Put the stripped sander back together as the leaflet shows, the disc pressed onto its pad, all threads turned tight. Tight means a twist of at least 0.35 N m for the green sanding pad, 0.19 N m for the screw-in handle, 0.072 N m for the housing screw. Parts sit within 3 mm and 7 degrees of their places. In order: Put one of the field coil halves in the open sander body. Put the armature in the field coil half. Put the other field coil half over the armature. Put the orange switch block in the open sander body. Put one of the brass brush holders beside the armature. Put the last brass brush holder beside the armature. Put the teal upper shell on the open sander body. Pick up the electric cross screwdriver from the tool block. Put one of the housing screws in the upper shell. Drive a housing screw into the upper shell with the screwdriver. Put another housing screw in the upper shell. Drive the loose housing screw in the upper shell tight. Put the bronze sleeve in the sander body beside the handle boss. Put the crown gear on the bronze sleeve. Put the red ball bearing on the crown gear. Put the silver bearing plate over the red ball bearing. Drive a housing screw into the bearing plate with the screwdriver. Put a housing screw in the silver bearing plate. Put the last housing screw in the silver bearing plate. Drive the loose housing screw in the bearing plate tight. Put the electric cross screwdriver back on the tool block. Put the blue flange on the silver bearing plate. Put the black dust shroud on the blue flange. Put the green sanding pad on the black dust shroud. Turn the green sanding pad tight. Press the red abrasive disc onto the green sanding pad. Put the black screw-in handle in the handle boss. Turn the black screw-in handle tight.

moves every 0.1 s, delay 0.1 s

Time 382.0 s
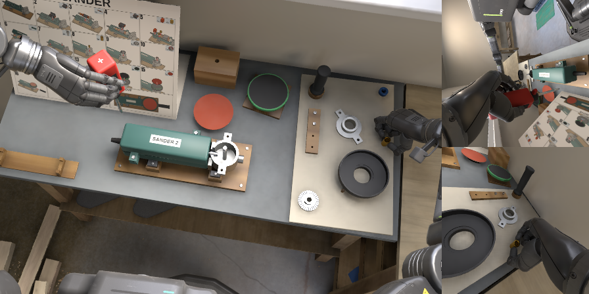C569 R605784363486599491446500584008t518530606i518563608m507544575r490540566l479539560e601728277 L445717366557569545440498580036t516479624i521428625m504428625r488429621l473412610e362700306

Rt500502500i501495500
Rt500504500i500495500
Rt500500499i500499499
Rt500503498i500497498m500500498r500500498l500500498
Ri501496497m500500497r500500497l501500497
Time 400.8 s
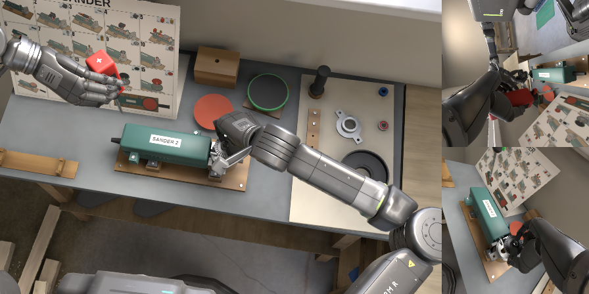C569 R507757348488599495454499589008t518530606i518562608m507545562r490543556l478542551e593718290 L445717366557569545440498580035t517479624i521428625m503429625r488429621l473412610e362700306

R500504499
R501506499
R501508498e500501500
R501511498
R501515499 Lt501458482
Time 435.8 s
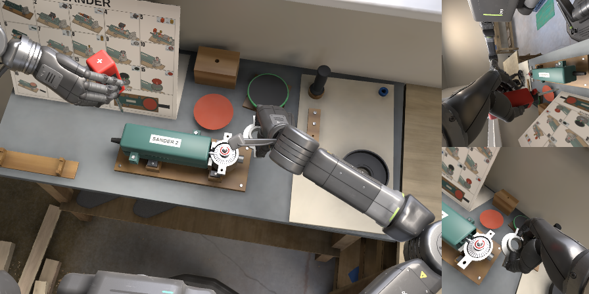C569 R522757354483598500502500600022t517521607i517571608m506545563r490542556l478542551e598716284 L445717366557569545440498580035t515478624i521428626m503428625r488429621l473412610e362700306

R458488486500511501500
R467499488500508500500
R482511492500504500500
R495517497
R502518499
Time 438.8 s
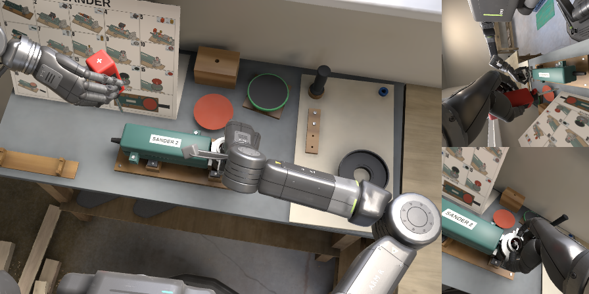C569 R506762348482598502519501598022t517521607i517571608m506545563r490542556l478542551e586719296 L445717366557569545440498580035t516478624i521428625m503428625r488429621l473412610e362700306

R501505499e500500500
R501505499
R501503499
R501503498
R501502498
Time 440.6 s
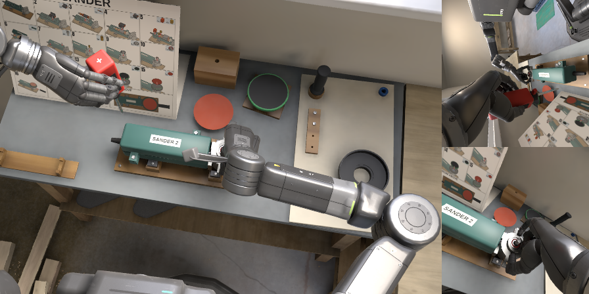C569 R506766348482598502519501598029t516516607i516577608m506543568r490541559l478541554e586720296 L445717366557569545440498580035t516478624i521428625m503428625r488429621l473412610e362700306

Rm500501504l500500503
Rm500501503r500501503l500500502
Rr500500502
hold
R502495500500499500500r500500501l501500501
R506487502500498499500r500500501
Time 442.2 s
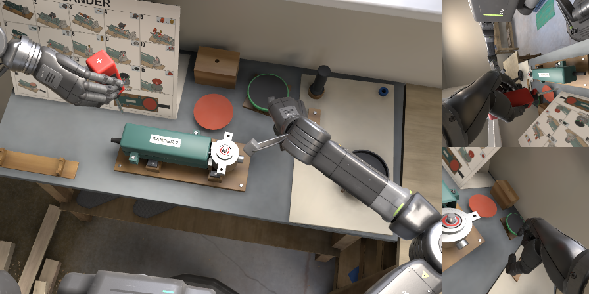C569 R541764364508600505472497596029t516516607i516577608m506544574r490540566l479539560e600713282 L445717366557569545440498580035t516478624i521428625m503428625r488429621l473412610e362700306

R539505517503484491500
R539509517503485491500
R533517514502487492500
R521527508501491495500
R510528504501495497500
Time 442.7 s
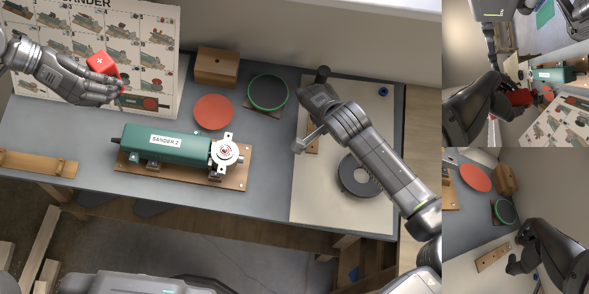C569 R559769373520597512450499586029t516516607i516577608m506544574r490540566l479539560e601714279 L445717366557569545440498580035t516478624i521428625m503428625r488429621l473412610e362700306

R503521501
R500511499e498502502
hold
R500499499
hold
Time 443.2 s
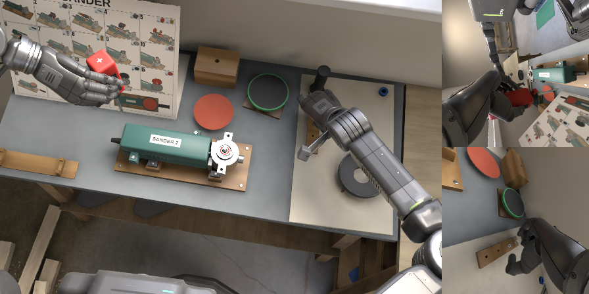C569 R562778374522597514446500584029t516516607i516577608m506544574r490540566l479539560e601717280 L445717366557569545440498580035t516478624i521428625m503428625r488429621l473412610e362700306

hold
hold
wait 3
Rt500504499i500497499
Rt501510499i501491499
Rt501513500i501488500
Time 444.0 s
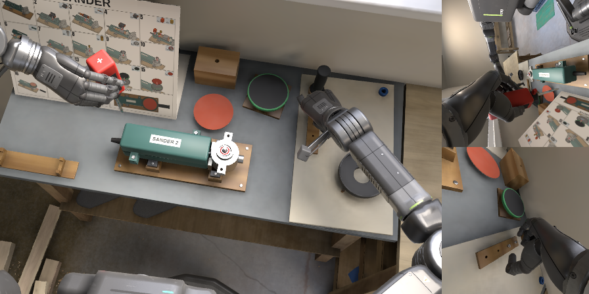C569 R562778374522597514446500584027t516518607i516576608m506544574r490540566l479539560e601717280 L445717366557569545440498580035t516478624i521428625m503428625r488429621l473412610e362700306

Rt501510500i501489500
Ri501495500
Ri501497500
Rt499493499i500497499
Rt500497498i501495498m500500498r500500498l500501498
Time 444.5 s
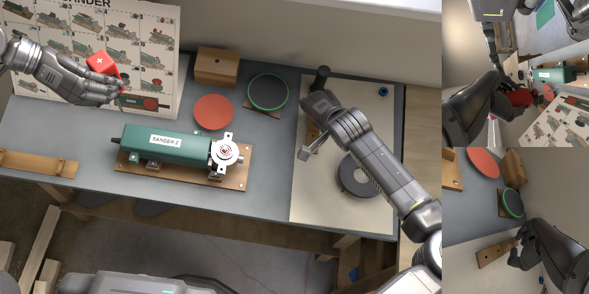C569 R562778374522597514446500584009t517530607i518564608m506544574r490540566l479539560e601717280 L445717366557569545440498580035t516478624i521428625m503428625r488429621l473412610e362700306

Rt501501500i499500500m499500500r499500500l501500500
Rt501502500i500499500r500500499
Rt500505499i500497499m500500498r500500498l500500499
Rt500502501i500502501m500500501r500500501l500500501
Rt500502501r500500501l500500501
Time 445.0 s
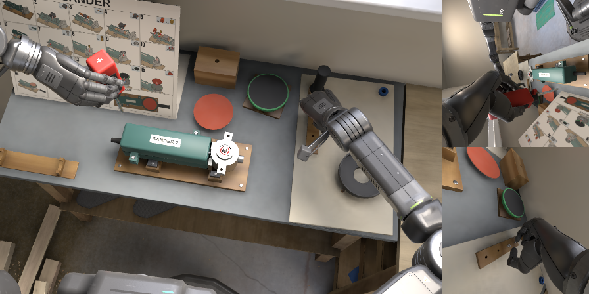C569 R562778374522597514446500584007t517530605i518560606m506544572r490540564l479539558e601717280 L445717366557569545440498580035t516478624i521428625m503428625r488429621l473412610e362700306

Rt500500501m500500502
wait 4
R500500499
R500505499
R500510500
R500511500
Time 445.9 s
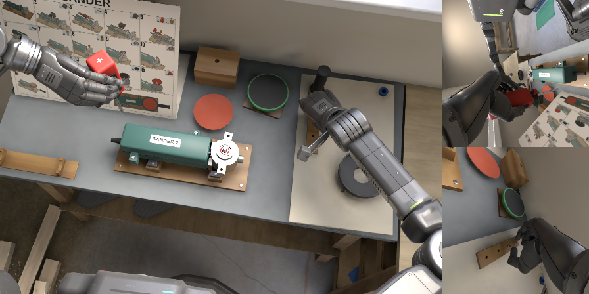C569 R562779374522597514446500584008t517531606i518564608m506544574r490540566l479539560e601718280 L445717366557569545440498580035t516478624i521428625m503428625r488429621l473412610e362700306

R501509499
hold
R500500499
R500499499
hold
Rt500503500i500497500
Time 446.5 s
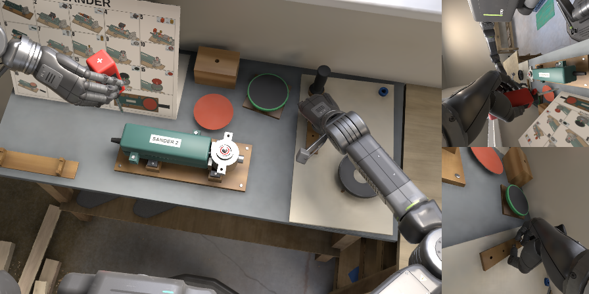C569 R562783375522597514446500584008t517531606i518564608m506544574r490540566l479539560e600720280 L445717366557569545440498580035t516478624i521428625m503428625r488429621l473412610e362700306

Rt500505500i500495500
Ri500495500
Ri500495500
Ri501495500
Rt500501500i501495500
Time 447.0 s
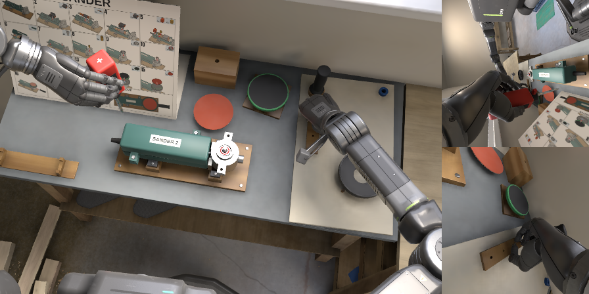C569 R562784375522597514446500584000t517536607i518557608m506543574r490540566l479539560e600720280 L445717366557569545440498580035t516478624i521428625m503428625r488429621l473412610e362700306

Rt500502500i501495500
Rt500499499i500499499
Rt500500498i500498498m500500498r500500498l500500498
Rm500500497r500500497
Rt501503499i500497499m500500497l501500497
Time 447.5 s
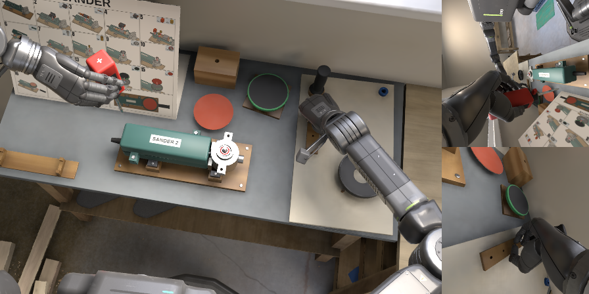C569 R562783375522597514446500584000t517535606i519555608m506544573r490540565l479539559e600720280 L445717366557569545440498580035t516478624i521428625m503428625r488429621l473412610e362700306

Rm500500497r500500497
Rm500500497l501501498
Rr500501498
Rl500501499
R500498499
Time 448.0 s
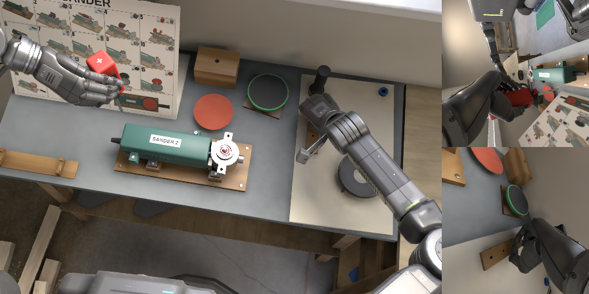C569 R562783375522597514446500584000t518535606i519554608m506544569r490541561l479540556e600720280 L445717366557569545440498580035t516478624i521428625m503428625r488429621l473412610e362700306

R500494499
R500487499
R500478499
R500470498
R500462494
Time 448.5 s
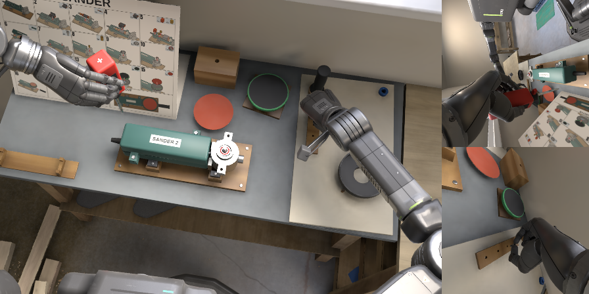C569 R562777375522597514446500584000t518535606i519554608m506544569r490541561l479540555e601718280 L445717366557569545440498580035t516478624i521428625m503428625r488429621l473412610e362700306

R498456489e506481493
R497459479e509481487
R495466468
R491479458500499500500
R485491454500497500500
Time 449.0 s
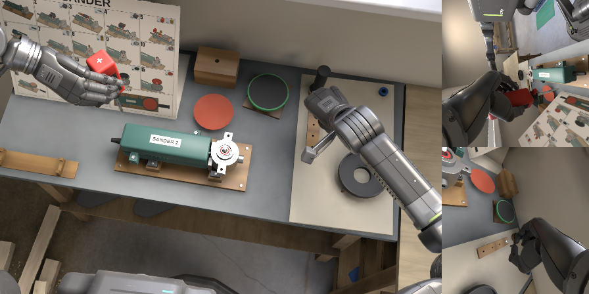C569 R559757362522596515446499584000t518535606i519554608m506544569r490541561l479540555e607709270 L445717366557569545440498580035t516478624i521428625m503428625r488429621l473412610e362700306

R476498456499492500500
R466500461499487500500
R459501468499484500500e500498500
R457501475499482500500e497497508
R456500479500481500500
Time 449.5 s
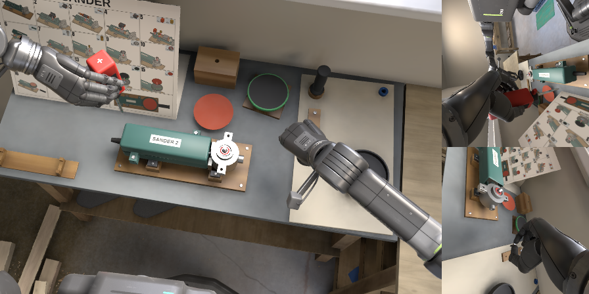C569 R544757344519596518430500572000t518535606i519554608m506544569r490541561l479540555e609709265 L445717366557569545440498580035t516478624i521428625m503428625r488429621l473412610e362700306

R456500480500481501500
R457500480500482501500
R457500480500481500500
R456500481500481500500
R456500482499481501500
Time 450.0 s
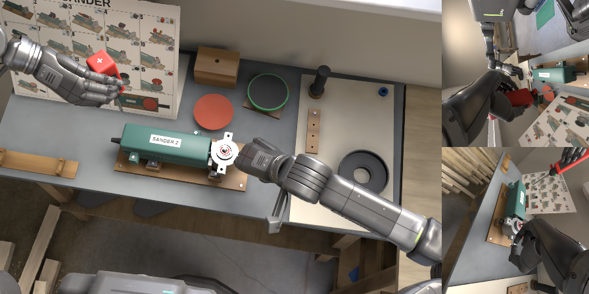C569 R521758334512596524410500544000t518535606i519554608m506544569r490541561l479540555e605709274 L445717366557569545440498580035t516478624i521428625m503428625r488429621l473412610e362700306

R458500487499481501500e482498527
R463500495500483500500
R477500513501488500500
R493502527
R501507523500498501500
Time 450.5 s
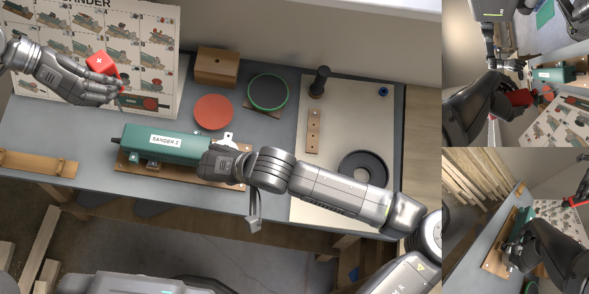C569 R503758334505596526401500517000t518535606i519554608m506544569r490541561l479540555e596709287 L445717366557569545440498580035t516478624i521428625m503428625r488429621l473412610e362700306

R502511509
R502508500
hold
hold
hold
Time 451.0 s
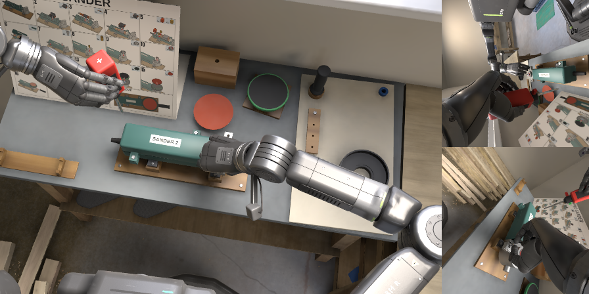C569 R503762339504597526401500516000t518535606i519554608m506544569r490541561l479540555e594712289 L445717365557569545440498580035t516478624i521428625m503428625r488429621l473412610e362700306

hold
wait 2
R501498498
R502498498
R502498498
R502499498
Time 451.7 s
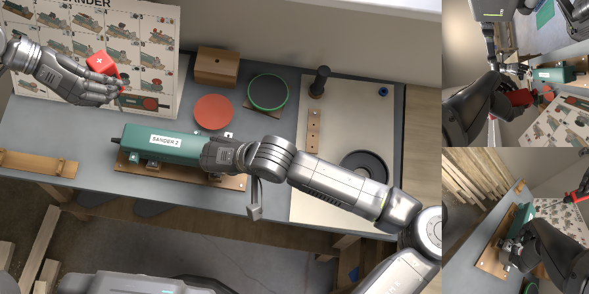C569 R503762339504597526401500516000t518535606i519554608m506544569r490541561l479540555e594712289 L445717366557569545440498580035t516478624i521428625m503428625r488429621l473412610e362700306

hold
R501500499
R500501499
R500501499
R501501499
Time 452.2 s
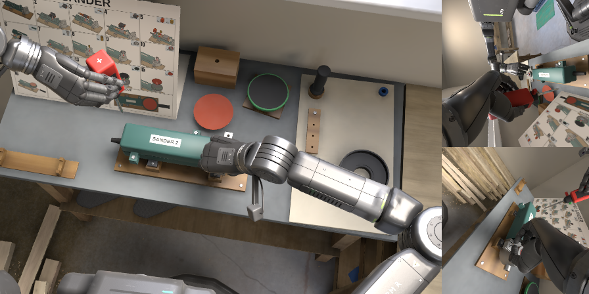C569 R503762338504597526401500516000t518535606i519554608m506544569r490541561l479540555e594712289 L445717366557569545440498580035t516478624i521428625m503428625r488429621l473412610e362700306

R501501499
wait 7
R501499498
hold
hold
R501500498
hold
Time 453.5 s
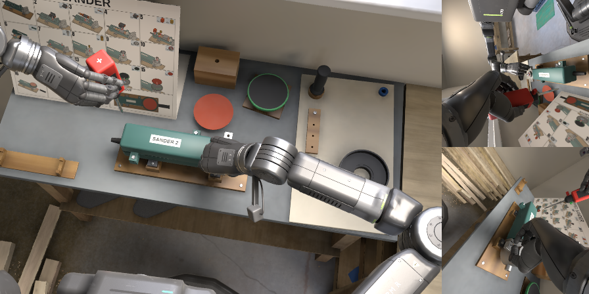C569 R504763338504597526401500516000t518535606i519554608m506544569r490541561l479540555e595712288 L445717366557569545440498580035t516478624i521428625m503428625r488429621l473412610e362700306

hold
R501500499
hold
R500500499
R500500499
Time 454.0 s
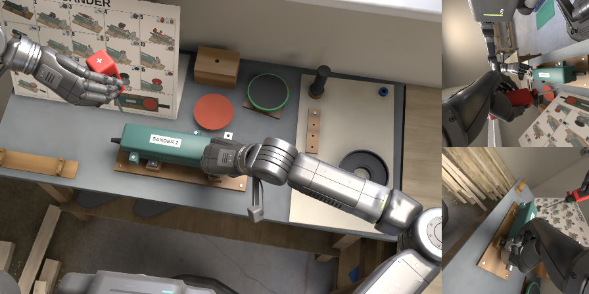C569 R504764338504597526401500516000t518535606i519554608m506544569r490541561l479540555e595713288 L445717366557569545440498580035t516478624i521428625m503428625r488429621l473412610e362700306

hold
hold
hold
Rt499503499
hold
hold
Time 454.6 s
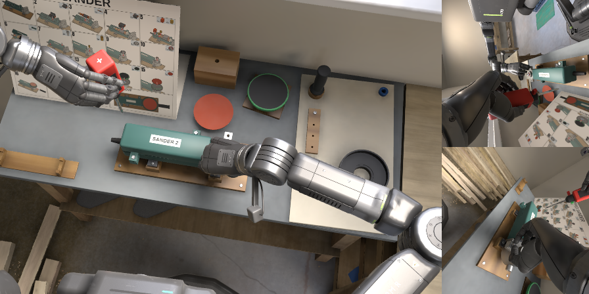C569 R504764338504597526401500516000t517535606i519554608m506544569r490541561l479540555e595713288 L445717366557569545440498580035t516478624i521428625m503428625r488429621l473412610e362700306

hold
Rt500501499i500499499
Rt501500500i500499500
Rt500499500i500501500
Rt500498500i500502500
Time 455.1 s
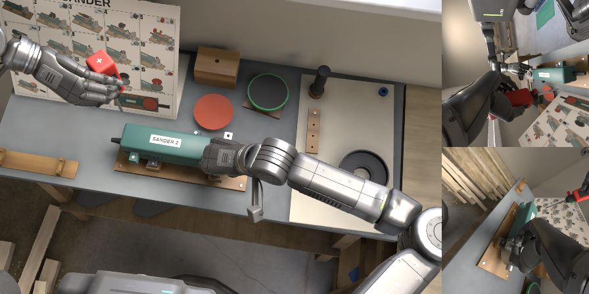C569 R504764338504597526401500516000t517535607i519554608m506544569r490541561l479540555e595713288 L445717366557569545440498580035t516478624i521428625m503428625r488429621l473412610e362700306

Rt500497500i500503500
Rt500494501i499509500m500500502r500500502l500500502
Rt501497500r500499503l500499502
Rm500500502l500499503
Rm500500504r500500502
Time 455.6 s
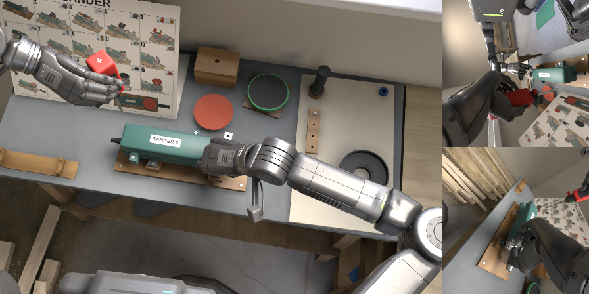C569 R504764338504597526401500516008t517530607i518563608m506544570r490540563l479540557e595713288 L445717366557569545440498580035t516478624i521428625m503428625r488429621l473412610e362700306

Rr500500502l500500502
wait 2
Ri500499500
hold
R501493499
R502482499
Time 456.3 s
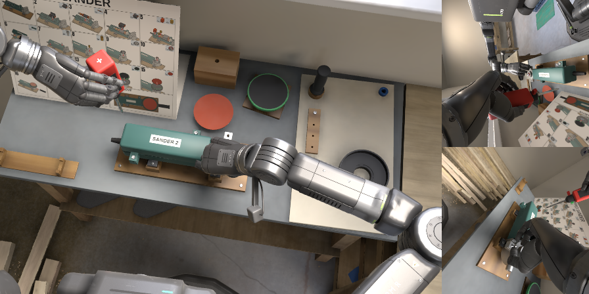C569 R504764338504597525401500516008t518530606i518563608m506543574r490540566l478539559e595713288 L445717366557569545440498580035t516478624i521428625m503428625r488429621l473412610e362700306

R509475505501502500500
R520476513502504499500e506486493
R531485522502507499500e509491489
R539501527503508499500e510500487
R542513529503508499500
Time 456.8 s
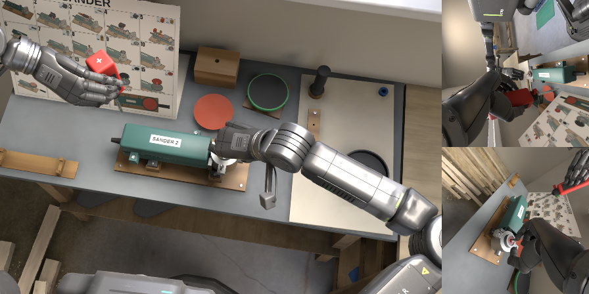C569 R515755347507596528403500525008t518530606i518563608m506543574r490540566l478539559e598708284 L445717366557569545440498580035t516478624i521428625m503428625r488429621l473412610e362700306

R543517530503509498500
R542516530504509498500
R541516529504508499500 Lt500458482i501524493m501513496
R541516529504509499500
R542516530504509498500
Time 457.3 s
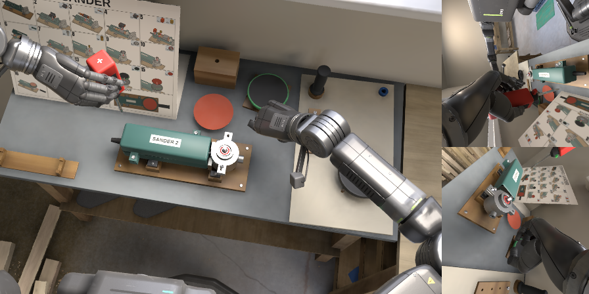C569 R535763362514594531407501538008t518530606i518563608m506543574r490540566l478539559e601713280 L445717366557569545440498580035t515478624i522428625m504428625r488428621l473412610e362700306

R542516530504509498500e499506501 Li498522493
R541516530504508499500e498506502
R539516528504508499500
R536516526503508498500
R527515519503506498500 Lt503458482
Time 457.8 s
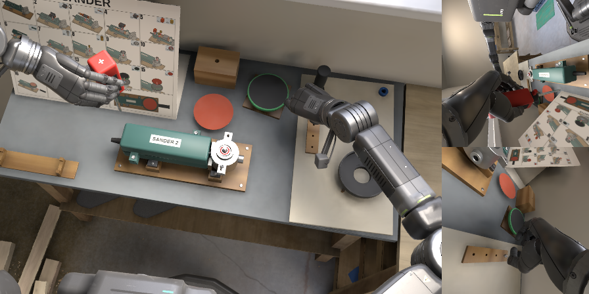C569 R559774379522591534415500553008t518530606i518563608m506543574r490540566l478539559e600718281 L445717366557569545440498580036t514478624i522428625m504428626r488427621l473412610e362700306

R514514509
R504511502
R500504499
hold
hold
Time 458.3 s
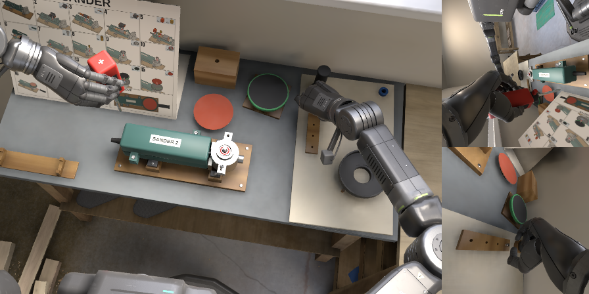C569 R562778382523591535416500555008t518530606i518563608m506543574r490540566l478539559e599720282 L445717366557569545440498580036t514478624i522428625m504428626r488428621l473412610e362700306

R500499499
hold
Lt504458482i499523493
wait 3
R500505499
R500510499
R500512499
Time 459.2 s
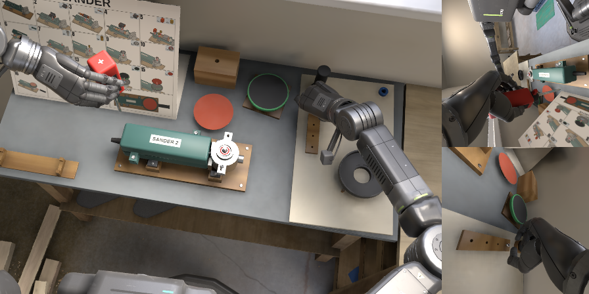C569 R562779382523590536416500555008t518530606i518563608m506543574r490540566l478539559e599721282 L445717366557569545440498580036t515478624i523428626m504428626r488428621l473412610e362700306

R500508500
R499504499
hold
Lt504458482i498523493
hold
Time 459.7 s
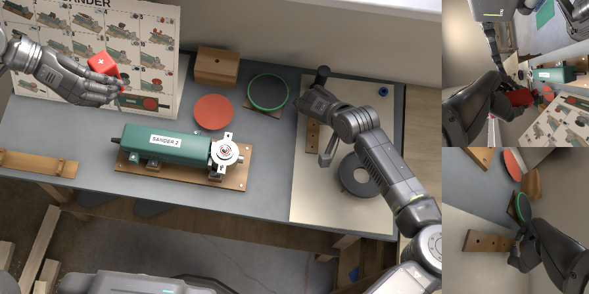C569 R562783382523591535416500555008t518530606i518563608m506543574r490540566l478539559e598723282 L445717366557569545440498580036t515478624i523428626m504428626r488428621l473412610e362700306

Rt499503500i500497500
Rt500505500i501495500
Ri501495500
Rt500503500i500494500
Ri500495500
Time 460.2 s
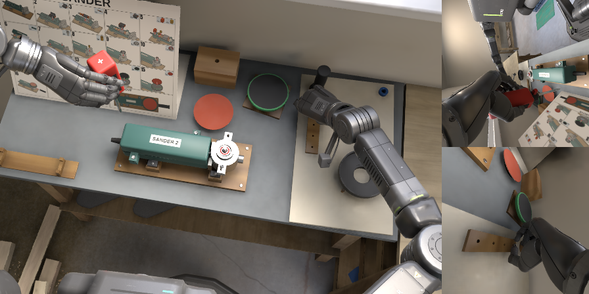C569 R562783382523591535416500555002t518535607i519559608m506543574r490540566l478539559e598723282 L445717366557569545440498580036t516478624i523428626m504428626r488428621l473412610e362700306

Rt500501500i501495500
Rt500502500i501495499
Rt500499499i500499499
Rt500501498i500498498m500500498r500500499l501500499
Rm500500497r500500497l501500497
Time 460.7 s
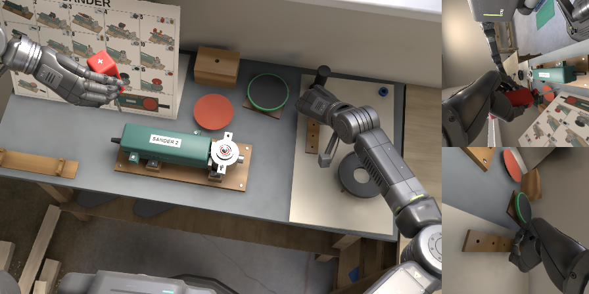C569 R562783382523591535416500555000t517535607i519554608m506543574r490540566l478539559e598723282 L445717366557569545440498580036t516478624i523428626m504428626r488428621l473412610e362700306

Rt500503499i500497499m500500497
Rm500500497r500500497
Rm500500497r500501498l500501498
hold
Lt505458482m500514495
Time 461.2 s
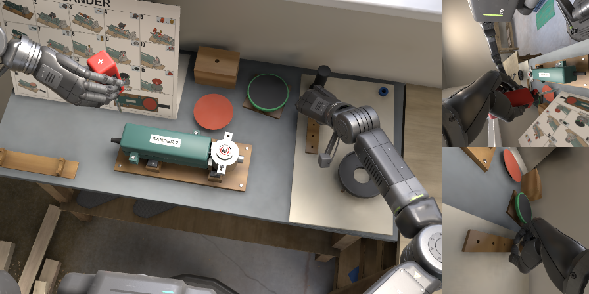C569 R562783382523590536416500555000t517535606i519554608m507544569r490541562l479540556e598723282 L445717366557569545440498580036t516478624i523428626m504428626r488428621l473412610e362700306

R501498499
R501494499
R500487499
R499478499e502488500
R499471499
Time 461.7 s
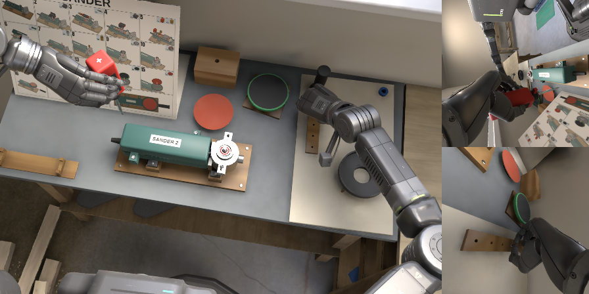C569 R562781382523591535416500555000t517535606i519554609m507544568r490541561l479540555e598722282 L445717366557569545440498580035t518478624i522427626m504428625r488429621l473412610e362700306

R496463497 Lt501458482m501513495
R490458494
R482457492
R474461489
R467469486e499483502
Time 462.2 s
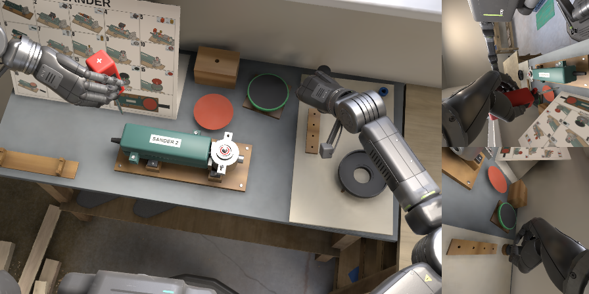C569 R558762380523590536416500555000t517535606i519554609m507544568r490541561l479540555e600713281 L445717366557569545440498580035t518478624i522428626m504428625r488429621l473412610e362700306

R461475483e496484506
R456481481e494488508
R454485480e492490510
R454488480
R453488480 Lt500458482
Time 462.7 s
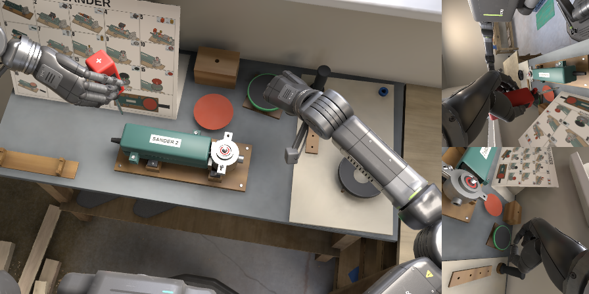C569 R537750372524590536416500555000t517535606i519554609m507544568r490541561l479540555e598706284 L445717366557569545440498580035t518478624i522428626m504428625r488429621l473412610e362700306

R453488480
R454490480
R459502482
R465516484e484504516
R479529489e489511511
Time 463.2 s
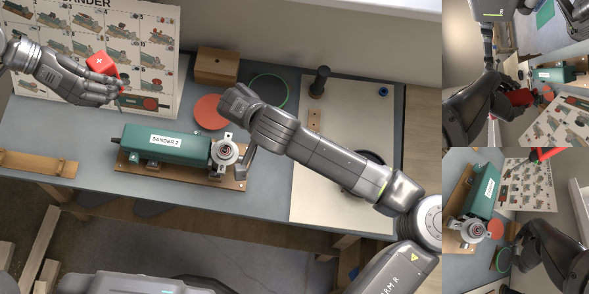C569 R513747362524590536416500555000t517535606i519554609m507544568r490541561l479540555e590703293 L445717366557569545440498580035t517478624i522428626m504428625r488429621l473412610e362700306

R491533495500500501500
R498528498
R500518499
R501509499
hold
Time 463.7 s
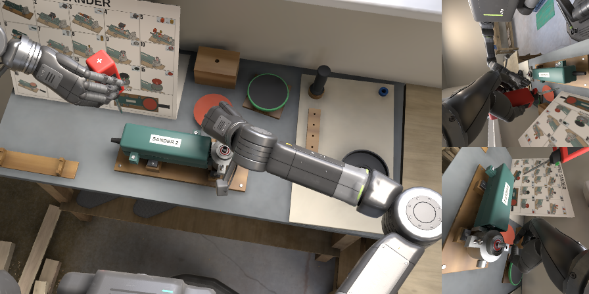C569 R507761360523591535417500555000t517535606i519554609m507544568r490541561l479540555e587710296 L445717366557569545440498580035t517478624i522428626m504428625r488429621l473412610e362700306

hold
hold
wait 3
R501498498500500497500
R502499497499500495500
R503499497
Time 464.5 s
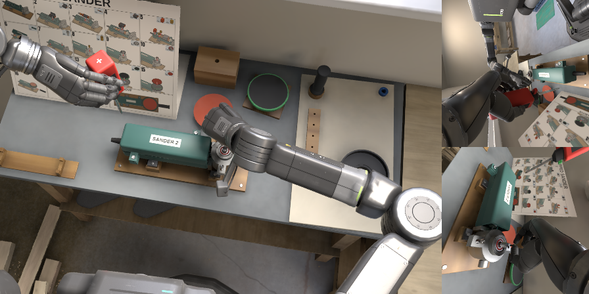C569 R507762360524590535417501555000t517535606i519554609m507544568r490541561l479540555e586710296 L445717366557569545440498580035t517478624i522428626m504428625r488429621l473412610e362700306

R503500497 Lt500458483i498524493r501505499
R502500498
R501501498
R501501499
R501501499
